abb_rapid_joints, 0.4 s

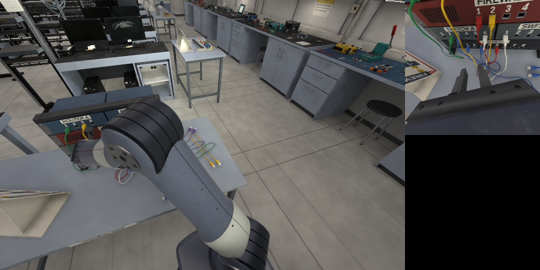R joints -45 40 79 -39 28 55, 547 393 218, 62 21 -75, 33 -94 1, 26. Torso joints 525. Base. Head -20 45. Camera 17 127 753, 66 -24 -71, -34 -94 0
MoveAbsJ [-44.9,40.1,79.3,-38.6,27.9,54.7], vmax, fine, tool0;
g_MoveTo 26.2;
Set_torso [524.8];
Set_base [0.0,0.0,0.0];
Set_head [-20.1,45.0];

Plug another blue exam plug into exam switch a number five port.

MoveAbsJ [-45.2,27.6,83.4,-11.6,32.4,17.3], vmax, fine, tool0;
Set_base [0.0,-0.1,0.0];
